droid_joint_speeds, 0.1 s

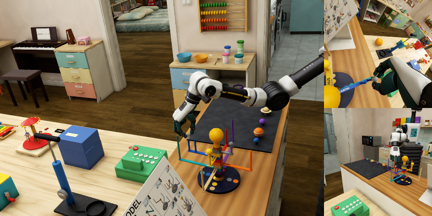R joints 51 17 64 11 -86 2, 628 -395 209, -11 4 -99, 98 -18 -12, 17, tips 15 28 124, 24 59 125, 7 60 125, -10 43 56, -22 42 51. Torso joints 443. Base. Camera 1083 556 894, -31 -83 -46, -90 41 -13

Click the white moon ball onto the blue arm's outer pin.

[0.07, 0.00, 0.06, -0.01, -0.13, 0.00, 0.53, 0.000, 0.026, 0.001, -0.008, -0.019, 0.001, 0.001, -0.016, 0.001, 0.000, -0.013, 0.014, -0.001, 0.008, 0.022, 0.000, 0.000, 0.000, 0.00]
